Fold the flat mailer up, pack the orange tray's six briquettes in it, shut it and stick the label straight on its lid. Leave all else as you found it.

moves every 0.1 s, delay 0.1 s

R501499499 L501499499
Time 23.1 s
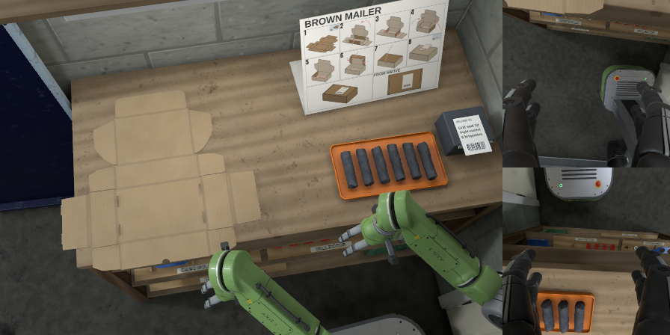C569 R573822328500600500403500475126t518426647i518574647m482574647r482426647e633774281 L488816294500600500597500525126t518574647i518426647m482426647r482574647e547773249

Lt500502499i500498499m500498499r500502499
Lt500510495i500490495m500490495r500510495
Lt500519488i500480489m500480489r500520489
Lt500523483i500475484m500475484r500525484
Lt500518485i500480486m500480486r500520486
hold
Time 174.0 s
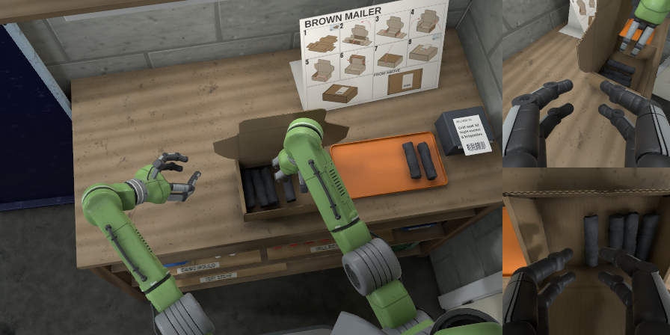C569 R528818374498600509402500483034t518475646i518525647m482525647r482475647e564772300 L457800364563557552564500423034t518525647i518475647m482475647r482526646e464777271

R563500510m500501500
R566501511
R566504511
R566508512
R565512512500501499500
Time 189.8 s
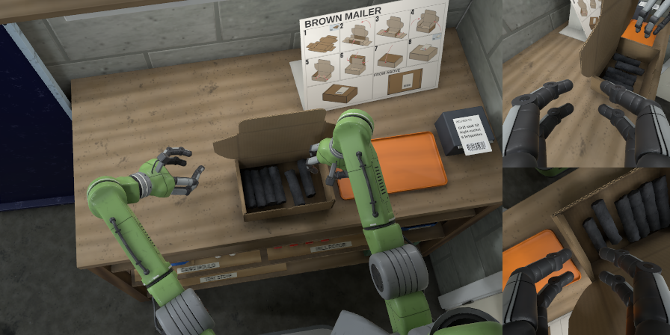C569 R547812373486599507406484531035t518474647i518525646m482526647r482474647e575767296 L459800368563558552564500423034t518525647i518475647m482475647r482526646e464777273

R526492499494526520500 L502499501
R524493503492525519500 L502499502
R520493508491525518500 L502500502
R518493511489525518500 L502500502
R516493513487524518500 L503500501
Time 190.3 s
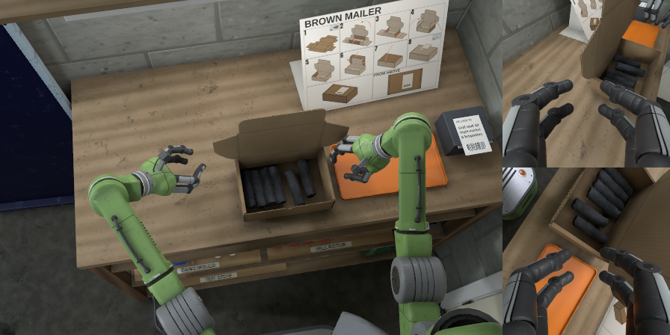C569 R558807375456589510440463570036t518474647i518526647m482526647r482474647e585772294 L460800370563558552564500423034t518525647i518475647m482475647r482526646e464777274

R516493514486524518500 L503499501
R515493514486524518500 L502499501
R515494514487525518500 L502499501
R515494514487525517500 L502499501
R515494513487524517500 L502499501
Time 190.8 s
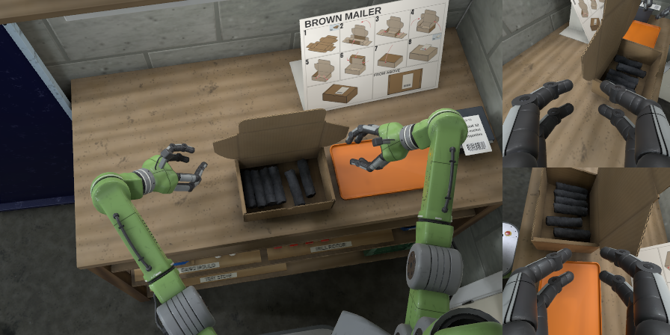C569 R565804382435575514488472595036t518474647i518526647m482526647r482474647e593768298 L461800371563558552564500423034t518525647i518475647m482475647r482526646e464777275

R515493513487524517500 L502499501
R513494512488522516500 L502500501
R509495509491517512500 L502499501
R506497505495511508500 L501499501
hold
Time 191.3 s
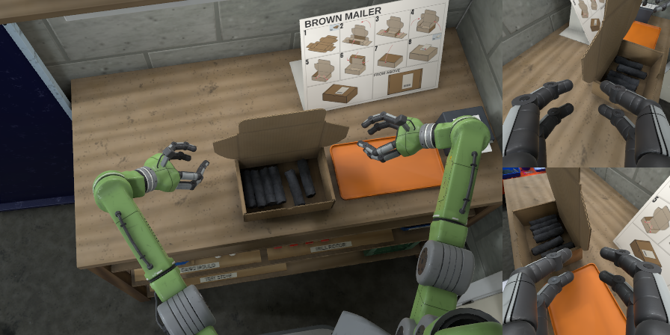C569 R572800390424559527532498595036t518474647i518526647m482526647r482474647e598767299 L462800372563558552564500423034t518525647i518475647m482475647r482526646e464777276

hold
R500499499500500500500
hold
hold
R489500505500501500500 L509499508
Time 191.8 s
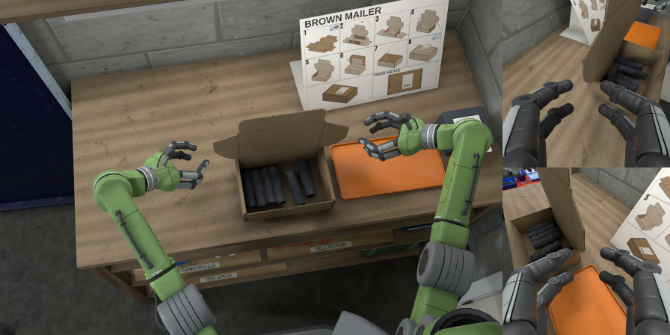C569 R572800390423557529535499594036t518474647i518526647m482526647r482474647e598768298 L462800372563558552564500423034t518525647i518475647m482475647r482526646e464777276

R477500511500502500500 L518499518500499500500
R467499515500502499500 L527500525500498500500
R463499515501503499500 L530500526500497500500
R463499507501502500500 L533499519
R466499498 L533499510501498500500
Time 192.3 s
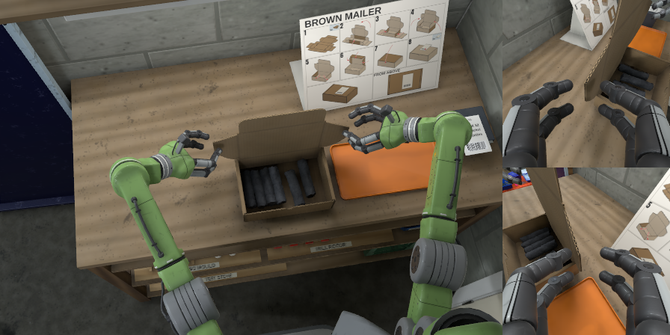C569 R561800396424558531537499593036t518474647i518526647m482526647r482474647e594768301 L471800382562558553565499424034t518525647i518475647m482475647r482526646e467777280

R475499494500505500500 L526499502501495500500
R484499493500510500500 L518499498501490500500
R493499493501516500500 L509499496500485500500
R497499493501519500500 L505500495500481500500
R498500493500521501500 L503499494500478500500
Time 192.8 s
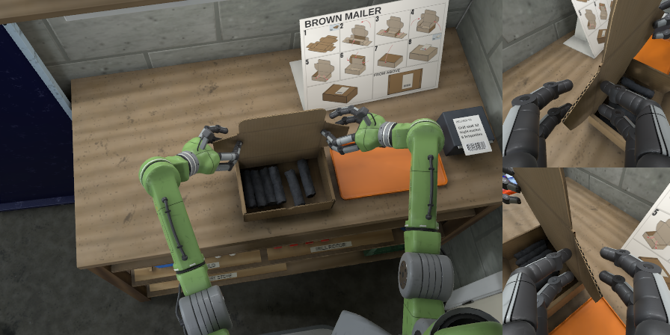C569 R549800395429558541549499587036t518474647i518526647m482526647r482474647e588773293 L482800384554558561575500434034t518525647i518475647m482475647r482526646e474780275

R498500493500522501500 L504499494501478500500
R498501493500522500500 L504500494501478500500
R498500493501522500500 L505500494500478500500
R497499493501521500500 L505500494500478500500
R497499492501522500500 L506500494500478500500
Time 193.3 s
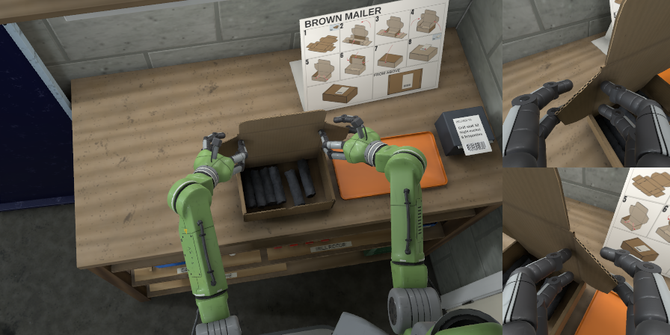C569 R549800392452557566581499559036t518474647i518526647m482526647r482474647e583786275 L483800382524558578596500471035t518525647i518475647m482473647r482526646e484786259

R496499493500522500500 L507500494500478500500
R495500493500522500500 L507500495500478500500m500502499
R494500493500522500500 L508500495500478500500t501500500m500503499
R492500492500521500500 L509500495500478500500
R490500490500519500500t501500500m500497499 L513500495500481500500
